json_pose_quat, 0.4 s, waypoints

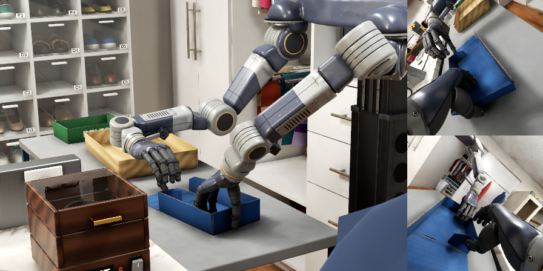R 559 -10 931, -7 63 -77, -8 77 63, 51, tips 15 13 124, 21 79 125, 4 79 125, -13 80 122, -28 82 109. L 501 154 877, -1 4 -100, -23 97 4, 61, tips 15 -8 124, 21 -84 125, 4 -85 125, -13 -86 122, -27 -88 109. Base. Camera 1221 1448 1466, -45 -86 -25, -88 47 -2
{"right": {"position": [0.559, -0.010, 0.931], "rotation": [0.017, 0.051, -0.941, -0.335], "gripper": 0.051, "thumb": [0.015, 0.013, 0.124], "index": [0.021, 0.079, 0.125], "middle": [0.004, 0.079, 0.125], "ring": [-0.013, 0.080, 0.122], "little": [-0.028, 0.082, 0.109]}, "left": {"position": [0.501, 0.154, 0.877], "rotation": [0.003, 0.117, -0.993, -0.019], "gripper": 0.061, "thumb": [0.015, -0.008, 0.124], "index": [0.021, -0.084, 0.125], "middle": [0.004, -0.085, 0.125], "ring": [-0.013, -0.086, 0.122], "little": [-0.027, -0.088, 0.109]}, "base": [0.000, 0.000, 0.000]}

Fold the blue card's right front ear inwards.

{"right": {"position": [0.513, -0.044, 0.950], "rotation": [0.031, 0.089, -0.937, -0.335], "gripper": 0.049, "thumb": [0.015, 0.014, 0.124], "index": [0.021, 0.078, 0.125], "middle": [0.004, 0.080, 0.125], "ring": [-0.013, 0.079, 0.121]}, "left": {"position": [0.501, 0.155, 0.865], "rotation": [0.006, 0.117, -0.992, -0.036], "gripper": 0.071, "index": [0.019, -0.096, 0.125], "middle": [0.005, -0.091, 0.127], "little": [-0.028, -0.087, 0.109]}}
